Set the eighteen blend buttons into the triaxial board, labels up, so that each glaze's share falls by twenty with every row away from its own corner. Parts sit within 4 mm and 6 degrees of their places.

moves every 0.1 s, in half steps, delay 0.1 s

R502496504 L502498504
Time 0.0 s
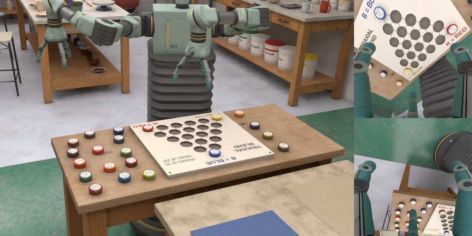C524 R376649721500600500599500510142t500418647i571541647m429541647e434607688 L526644666500600500401500490142t500582647i571459647m429459647e586590702

B503496506
B511486520
B522473538
B529464551
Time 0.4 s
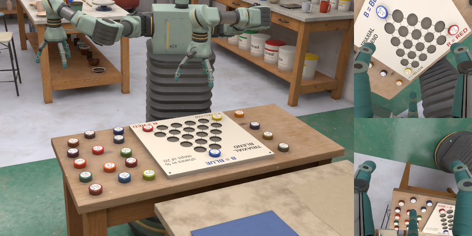C524 R376648712500600499599500515142t500418647i571541647m429541647e435607679 L529643664500600499401500485142t500582647i571459647m429459647e586590702

B531461554
B528466547
R502496508 B519477532
hold
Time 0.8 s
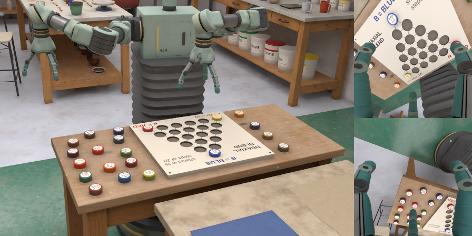C524 R373651678501600501596499528142t500418647i571541647m429541647e438607658 L531645651501600501404501472142t500582647i571459647m429459647e585590700

hold
hold
hold
hold
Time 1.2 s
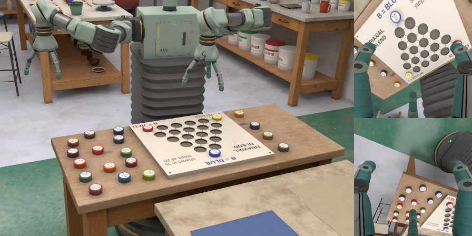C524 R376648682500600499596500528142t500418647i571541647m429541647e439606658 L534643655500600499404499471142t500582647i571459647m429459647e586590701

hold
hold
hold
hold
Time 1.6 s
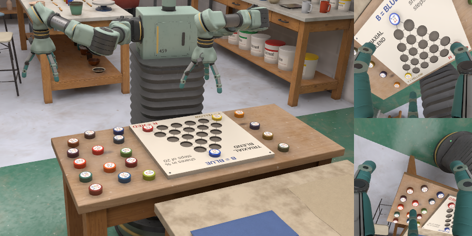C524 R374650679500600501596499528142t500418647i571541647m429541647e438607658 L532645652500600501404500472142t500582647i571459647m429459647e585590700

hold
hold
hold
hold
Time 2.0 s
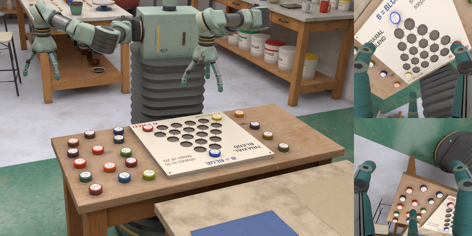C524 R375649680500600500596500528142t500418647i571541647m429541647e438607658 L533644654500600500404500471142t500582647i571459647m429459647e585590700

L501498502
hold
R501494506501502502500
R499494507504502503500
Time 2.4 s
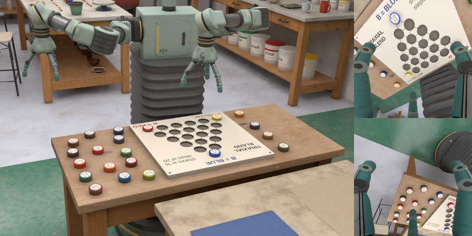C524 R375649680500600500596500528142t500418647i571541647m429541647e438607658 L533644653500600500404500471142t500582647i571459647m429459647e585590700

R494496510505506504500
R490496512507508505500
R486494516511510508500
R483492520513512511500
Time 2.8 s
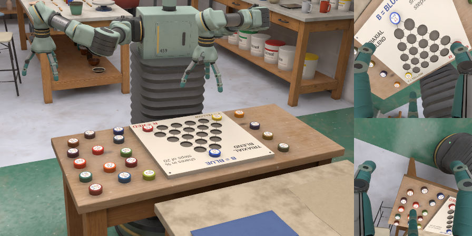C524 R373649681498600504597501525142t500418647i571541647m429541647e438609657 L533644653500600500404500471142t500582647i571459647m429459647e585590700

R481490524516516514500e501532497
R477488525517518516500
R474486527519520519500
R473482530521522523500
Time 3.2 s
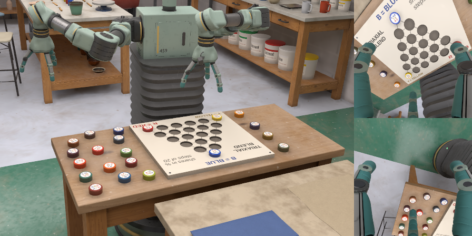C524 R369647685490599514598507517142t500418647i571541647m429541647e437614657 L533644653500600500404500472142t500582647i571459647m429459647e585590700

R471480531524526526500e491556500
R469476532525528527500e494554501
R467472533527528531500e490558503
R467466533527528535500e491566505
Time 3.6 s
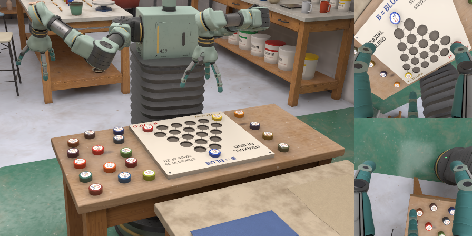C524 R364644690480594529598520504142t500418647i571541647m429541647e435622657 L533644653500600500404500471142t500582647i571459647m429459647e585590700

R466462531528530542500e486570507
R467454528530530545500e485574510
R468448525530532550500e482578514
R471444522531530556500e482582518
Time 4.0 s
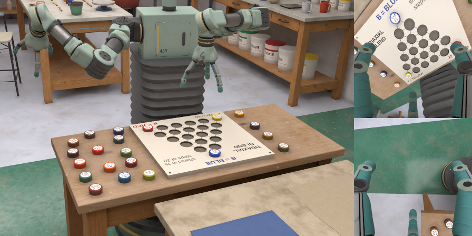C524 R358638695466581548590542494142t500418647i571541647m429541647e432633659 L533644653500600500404500471142t500582647i571459647m429459647e585590700

R475438517531530560500e480584522
R479434511531528565500e480586526
R485430501531524569500e475588531
R489426492532520576500e474590536
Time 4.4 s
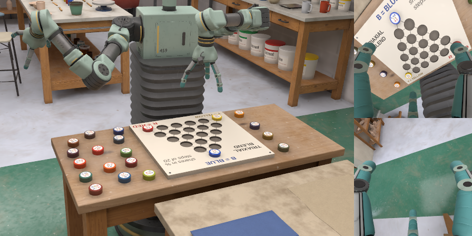C524 R354629697453560564573568490142t500418647i571541647m429541647e430643661 L533644653500600500404500471142t500582647i571459647m429459647e585590700

R497424481531516581500e472590542
R504424469531512585500e472590546
R514428457531506590500e468588551
R521432444532500592500e465588559
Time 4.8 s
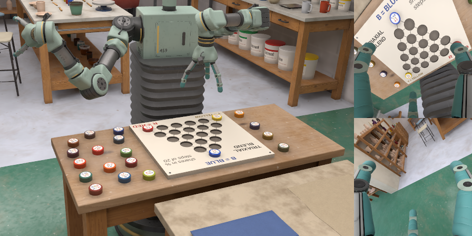C524 R353615693440519578531595501142t500418647i571541647m429541647e424660669 L533644653500600500404500471142t500582647i571459647m429459647e585590700

R532440432532492596500e461586565
R543450417533482598500e458582571
R552466405534472597500e457580578
R562484394536462596500e455576582
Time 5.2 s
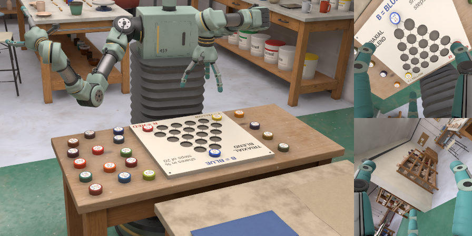C524 R358606682437478574485598517142t500418647i571541647m429541647e419670677 L533644653500600500404500471142t500582647i571459647m429459647e585590700

R572504386538454595500e453570587
R582528379541444593500e451564593
R595550374550440589500e448558599
R620566366572450587500
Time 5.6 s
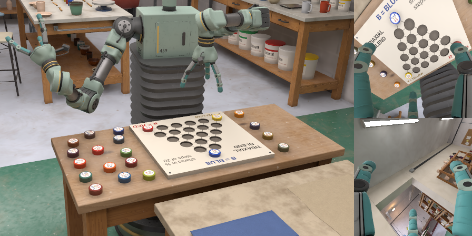C524 R371606660447428544430567524142t500418647i571541647m429541647e410684695 L533644653500600500404500471142t500582647i571459647m429459647e585590700

R657572363598492589500
R675564376603544591500e429506575
R673554395586584593500e436490551
R656550415562606594500e441478530
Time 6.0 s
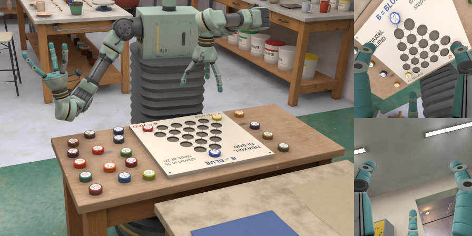C524 R393615640483402504413517546142t500418647i571541647m429541647e402688706 L533644653500600500404500471142t500582647i571459647m429459647e585590700

R639556428539612597500e449476519
R626568435521614602500e454474515
R615584440508612606500e456472511
R604600444495610613500e458470510
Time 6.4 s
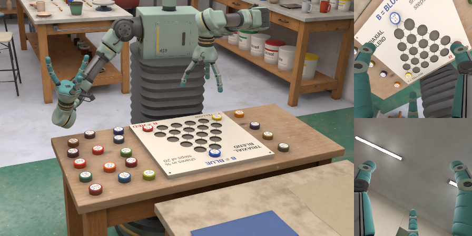C524 R419627626533409474467463587142t500418647i571541647m429541647e392684712 L533644653500600500404500471142t500582647i571459647m429459647e585590700

R591618449485604618500e458468510
R577632453473596626500e459466508
R564644458464586631500e457462504
R561648466453570639500e456452493
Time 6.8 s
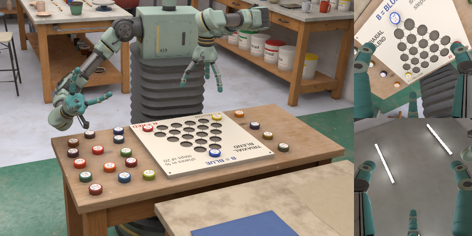C524 R432645618561434456533470590142t500418647i571541647m429541647e387681714 L533644653500600500404500472142t500582647i571459647m429459647e585590700

R567626477445542634500e455434474
R576574495455508609500e459418451
R581514512473476575500e464404435
R574474529493460547500e468396433
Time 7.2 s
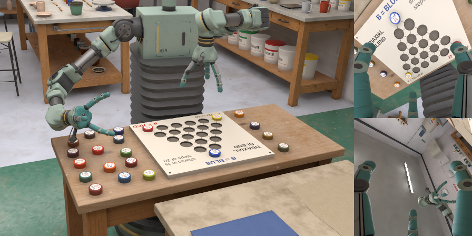C524 R445665614586475455551529581142t500418647i571541647m429541647e378668709 L533644653500600500404500471142t500582647i571459647m429459647e585590700

R557458540508454534500e470392441
R534460548517456529500e471392452
R512466550522462529500e471394465
R490474550525468530500e471396479
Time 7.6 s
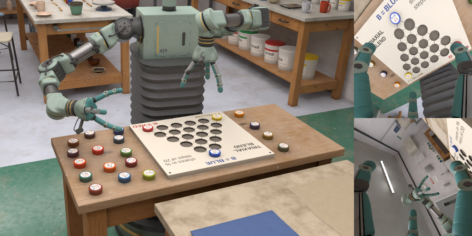C524 R453660621597493476525530592142t500418647i571541647m429541647e373651701 L533644653500600500404500471142t500582647i571459647m429459647e585590700

R470480551526476529500e469402493
R453486553530482527500e469406505
R442492557534486527500e468412517
R436502560546490528500e471422522
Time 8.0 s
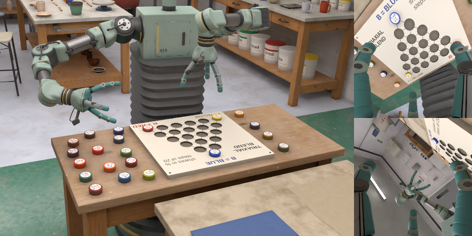C524 R448658628599509486512520597142t500418647i571541647m429541647e369639701 L533644653500600500404500472142t500582647i571459647m429459647e585590700

R444516562561490531500
R463530555572492535500
R480540544575496536500
R494544532572500539500
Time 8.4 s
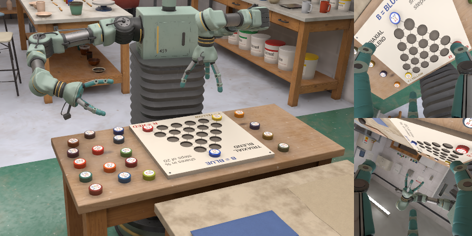C524 R440662637596528498506489599142t500418647i571541647m429541647e365628705 L533644653500600500404500471142t500582647i571459647m429459647e585591700

R499544523569504541500
R499542516567510542500
R495540512563514544500
R493538508560520546500
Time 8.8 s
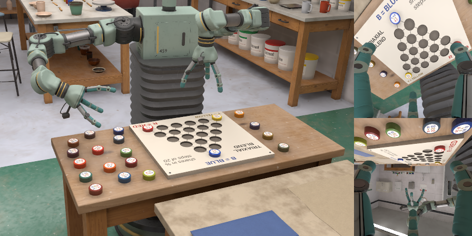C524 R438671641587549510517452586142t500418647i571541647m429541647e367628701 L533644653500600500404500471142t500582647i571459647m429459647e585590700

R488534504556522548500
R487532500553528549500
R482530496548532549500
R480526492544534550500
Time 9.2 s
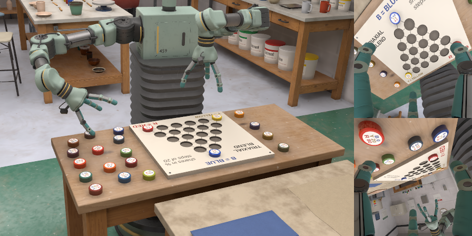C524 R436676641576563516538437568142t500418647i571541647m429541647e368628698 L533644653500600500404500472142t500582647i571459647m429459647e585590700

R477522490539538550500
R475518486536540549500
R474516484531542547500
R475514482528544546500
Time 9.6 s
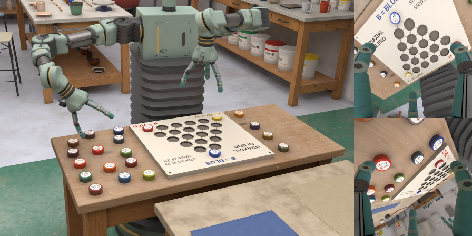C524 R431681639558579518569440540142t500418647i571541647m429541647e371626694 L533644653500600500404500471142t500582647i571459647m429459647e585590700

R474510480525546544500
R474506480522546543500
R473502478517548541500e519502476
R473500478513546538500e517498480
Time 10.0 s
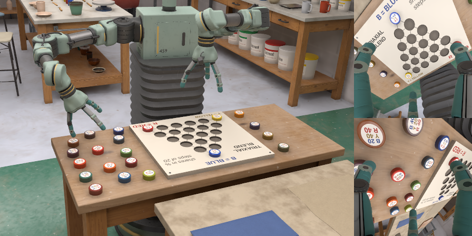C524 R426683635543589516588455513142t500418647i571541647m429541647e374625691 L533644653500600500404500471142t500582647i571459647m429459647e585590700

R475496477509546536500e517498480
R475494477508546534500e516494483
R475492477506546533500
R475490477504544529500
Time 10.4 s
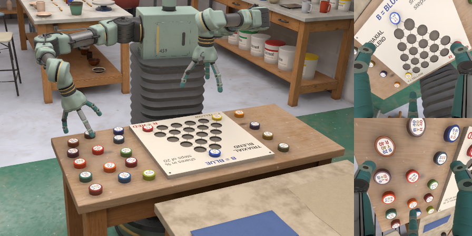C524 R421683631529595512595472487142t500418647i571541647m429541647e376624688 L533644653500600500404500471142t500582647i571459647m429459647e586590700

R477490478501542529500
R478488480499540525500
R481488481499538523500
R482486482498536521500
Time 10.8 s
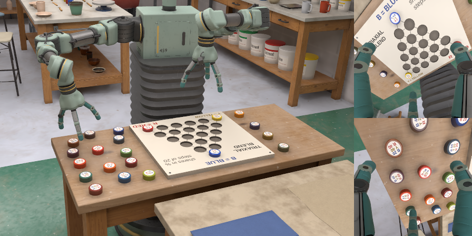C524 R418683627519598508594485468142t500418647i571541647m429541647e377623687 L533644653500600500404500471142t500582647i571459647m429459647e586590700

R482486482497534520500
R485486485496532518500
R486486487497528515500
R489486488496526513500
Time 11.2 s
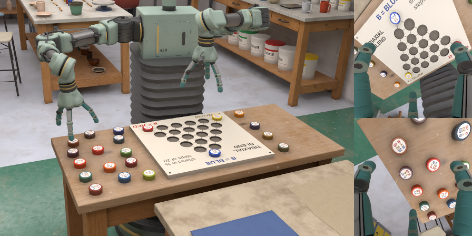C524 R415681624509599504587494451142t500418647i571541647m429541647e378622686 L533644653500600500404500471142t500582647i571459647m429459647e586590700

R490488489497522513500
R491490491497520511500
R492490493496516509500
R493490495497514506500
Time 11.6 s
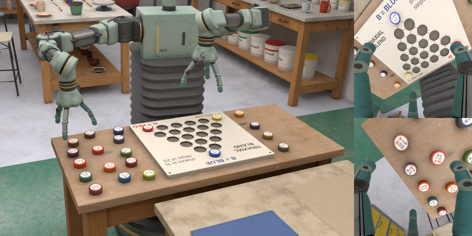C524 R412680622503600501580499440142t500418647i571541647m429541647e379621684 L533644653500600500404500471142t500582647i571459647m429459647e586590700

R496492497497510506500
R497492499
R500494500499504503500
hold
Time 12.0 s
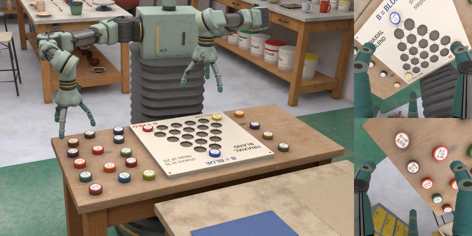C524 R411679621500600500577500437142t500418647i571541647m429541647e379621684 L533644653500600500404500471142t500582647i571459647m429459647e586590700

hold
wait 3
R503496505
R504494507
hold
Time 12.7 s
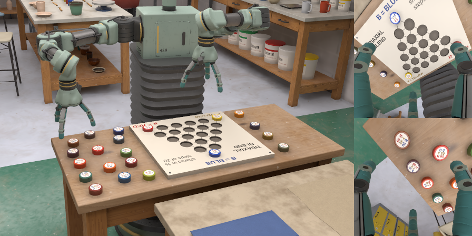C524 R412679621500600500577500436142t500418647i571541647m429541647e379621684 L533644653500600500404500471142t500582647i571459647m429459647e586590700

hold
hold
R502502504t500502500i499499500m501499500 L511502503t500498500i498501500m502501500
R502508504t500510500i491495500m509495500 L521508502500498500500t500490500i491505500m509505500
R502520504t500512500i490494500m510494500 L544520502500496500500t500488500i490506500m510506500
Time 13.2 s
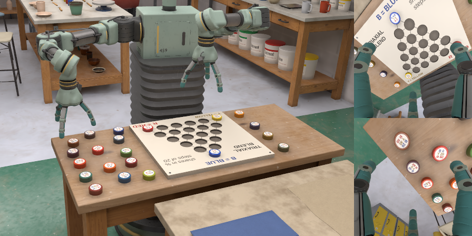C524 R412678621500600500577500436142t500419647i570541647m430541647e379621684 L533644653500600500404500472142t500581647i570459647m430459647e586590700

R502532504t500510500i491495500m509495500 L564530501500494500500t500490500i490506500m510506500
R502550504t500507499i491495499m509495499 L589542499500490500500t500493500i491505500m509505500
R502566504t500506500i491495500m509495500 L612554499500488500500t500494500i490505500m510505500
R502574504t500505500i490495500m509495500 L629564497500486500500t500495500i490505500m510505500
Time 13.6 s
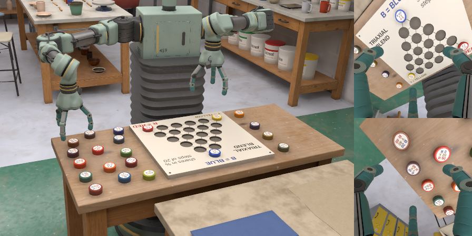C524 R412683621500600500577500436119t500432647i558533647m442533647e379623684 L541648653500600500405500469118t500568647i558467647m442467647e592593702

R502574504t500506500i490494500m510494500 L640572497500486500500t500494500i491506500m509506500
R502566504t500507500i490494500m510494500 L645576497500486500500t500493500i491506500m509506500
R501556502t500508500i496498500m508495500 L648580498500486500500t500492500i496502500m504502500
R499536503t500508500i496498500m504498500 L649582497499486498500t500492500i496502500m504502500
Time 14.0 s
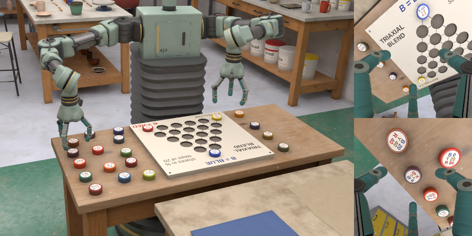C524 R412695621500600500577500436095t500440647i546527647m454526647e380628684 L562659652500600501408500462095t500560647i546474647m454474647e604600709

Rt500508500i497498500m502499500 L649586497497486499500t500491500i497502500m503502500
Rt500498500m502499500 L649590497499484498500t500502500
Rt500503500i491494499m510494499 L647592496500484500500t500497500i490506499m510506499
Rt500501500i499499500m501499500 L642596496500486500500t500499500i499501500m501501500
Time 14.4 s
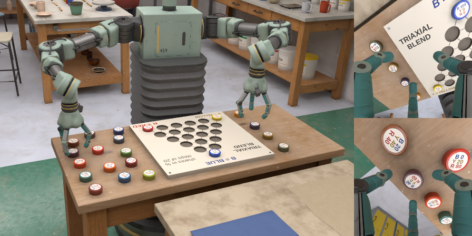C524 R412700621500600500577500436083t500447647i541524647m459524647e380630684 L588675650500600500411500454083t500553647i542476647m458476647e615610716

Rt500510499i492496499m507496499 L634598498500486500500t500491499i492504499m508504499
Rt500504500i503502500m496503500 L619594499497488499500t500497500i504498500m496498500
L599586500497490499500
L574574500t500501500
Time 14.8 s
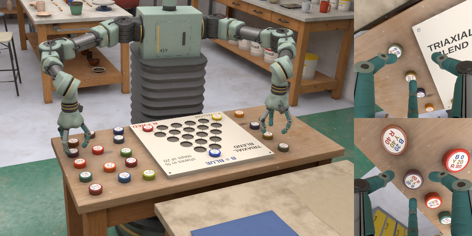C524 R412700621500600500577500436073t500454646i537522646m462522646e380630684 L608690649499600501415500447073t500547647i538478646m462478646e617620719

L550562501499496498500
L528540501
L513522503499498498500
L504506503
